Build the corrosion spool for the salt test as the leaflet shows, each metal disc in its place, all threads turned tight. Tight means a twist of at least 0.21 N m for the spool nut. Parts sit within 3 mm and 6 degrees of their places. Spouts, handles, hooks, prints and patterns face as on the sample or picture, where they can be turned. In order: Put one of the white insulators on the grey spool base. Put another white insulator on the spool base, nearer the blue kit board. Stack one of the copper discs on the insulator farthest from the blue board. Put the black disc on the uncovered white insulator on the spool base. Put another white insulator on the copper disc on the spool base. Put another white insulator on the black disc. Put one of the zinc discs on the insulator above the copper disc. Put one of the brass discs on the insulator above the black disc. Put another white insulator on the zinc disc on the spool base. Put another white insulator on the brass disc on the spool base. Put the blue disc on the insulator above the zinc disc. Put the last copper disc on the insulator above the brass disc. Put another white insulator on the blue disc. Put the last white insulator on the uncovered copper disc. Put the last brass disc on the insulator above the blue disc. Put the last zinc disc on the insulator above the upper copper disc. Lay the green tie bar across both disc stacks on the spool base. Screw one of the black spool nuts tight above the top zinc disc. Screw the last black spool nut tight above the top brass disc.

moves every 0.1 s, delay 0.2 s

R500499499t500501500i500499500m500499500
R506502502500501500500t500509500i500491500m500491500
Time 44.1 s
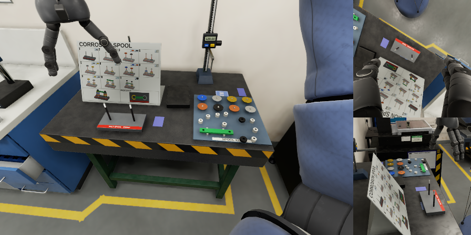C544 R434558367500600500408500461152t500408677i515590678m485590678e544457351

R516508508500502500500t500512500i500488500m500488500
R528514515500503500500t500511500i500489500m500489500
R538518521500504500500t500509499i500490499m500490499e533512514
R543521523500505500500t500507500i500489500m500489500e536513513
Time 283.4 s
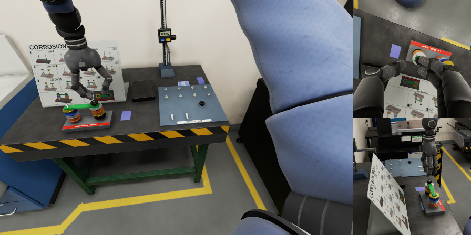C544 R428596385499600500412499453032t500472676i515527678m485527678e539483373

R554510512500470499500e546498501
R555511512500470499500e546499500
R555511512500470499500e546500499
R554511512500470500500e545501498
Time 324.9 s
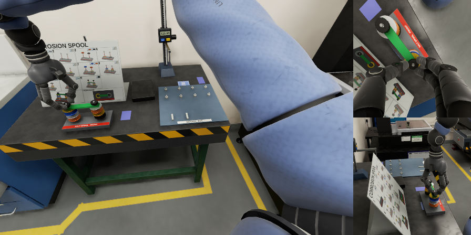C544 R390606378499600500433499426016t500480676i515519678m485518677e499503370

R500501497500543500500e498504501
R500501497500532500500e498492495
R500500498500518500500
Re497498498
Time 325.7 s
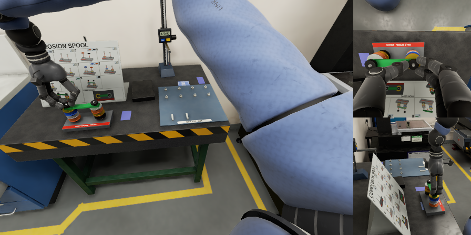C544 R390606378499600500400499493016t500481675i515519678m485519677e499503370

R499500498500508500500e496494495
R499500498500517500500t500515494i500488495m500487495e495485490
R500500498500525500500t500520491i500484494m500483494e495480487
R500500498500530500500t500521491i500484494e496486490
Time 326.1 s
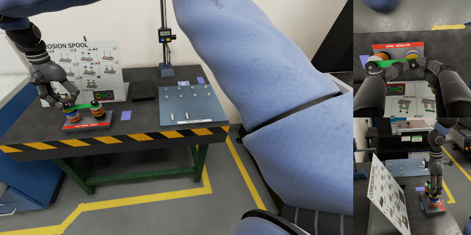C544 R390606378499600500400499505015t500481675i515519677m485518677e498499368

R500500498500532500500m500483494e497498497
R499500498500533500500e498499498
R499500498500533500500m500482493e498502500
R499500498500533500500
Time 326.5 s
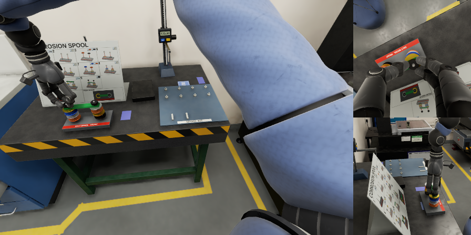C544 R390606378500600500412500547014t500481675i515518677m485518677e498495365

R499500498500534500500e499514508
R499500498500533500500
R499500498500527500500
R499500498500520500500
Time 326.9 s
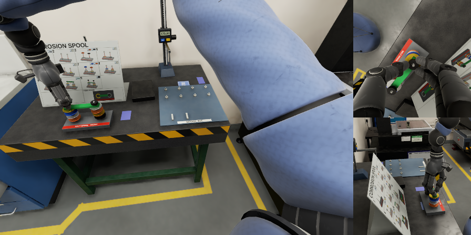C544 R390607377500600500443500582014t500481675i515518677m485518677e498498367

R500500499500511500500
R500500499
hold
R500500499500501500500
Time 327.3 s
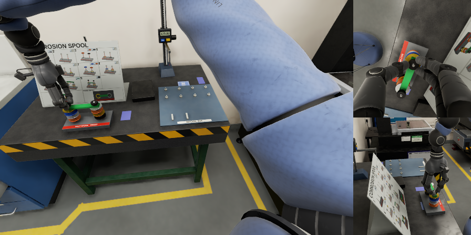C544 R390607377500600500458500591014t500481675i515518677m485519677e498500369

Rt500515494i500489496m500485495
Rt500505498i500496499m500495499
Rt500499500i500501500m500501500
Rt500498500i500502500m500502500
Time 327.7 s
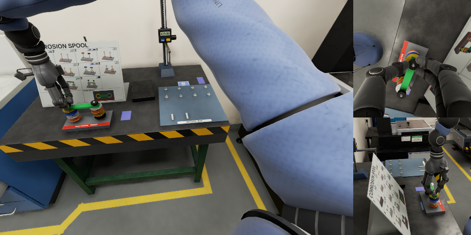C544 R390607377500600500459500591015t500481675i515518677m485519678e498500369

Rt500497500i500503500m500503500
Rt500498500
hold
Ri500501500
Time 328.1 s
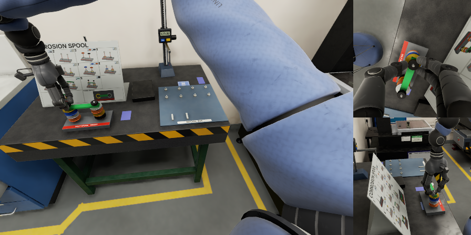C544 R390607377500600500459500591022t500478676i515521677m485522678e498501369

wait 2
R499488499t500492501i500510500m500508500e497487491
R499476499t500482501i500520500m500517500e498474484
R500464498t500482501i500518500e499471483
R500461497m500511500e500477486
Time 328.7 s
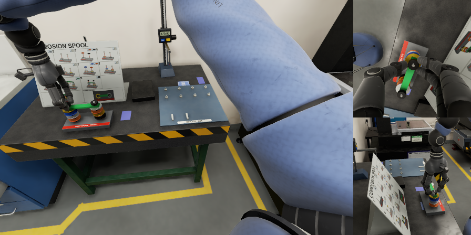C544 R390604377500600499459500591029t500474676i515526678m485526678e498494365

R501461495i500504500m500505500e501480487
R503462490e503475483
R507465482e506470481
R509470475e509474485
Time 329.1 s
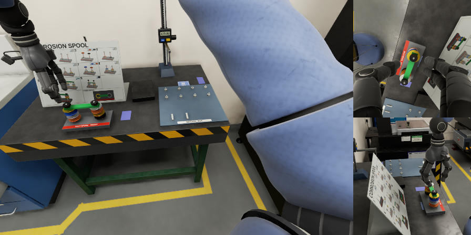C544 R390588376499600500459500591059t500459677i515540678m485540678e500484359

R509479476e509487495
R507486481e506499503
R503493490e502504505
hold
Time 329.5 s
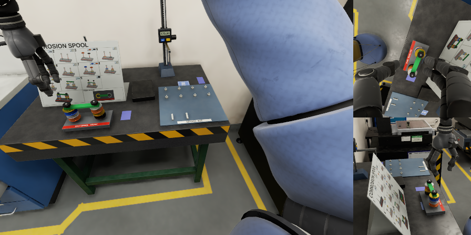C544 R394577367499600500459500591059t500459677i515540678m485540678e505476356

R499499498
hold
hold
hold
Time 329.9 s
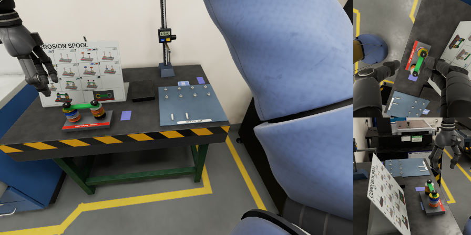C544 R395577366499600500459500591059t500459677i515540678m485540678e505476357

hold
hold
hold
hold
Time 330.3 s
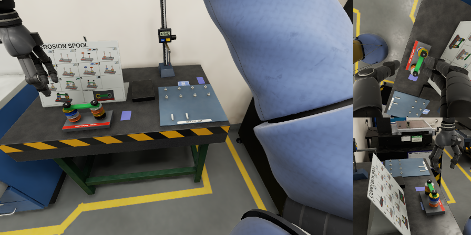C544 R395577366500600500459500591059t500459677i515540678m485540678e505476357

hold
hold
hold
hold
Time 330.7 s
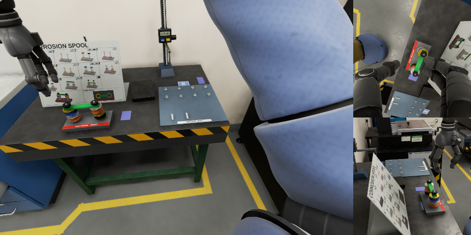C544 R395577366500600500459500591059t500459677i515540678m485540678e505476357

done
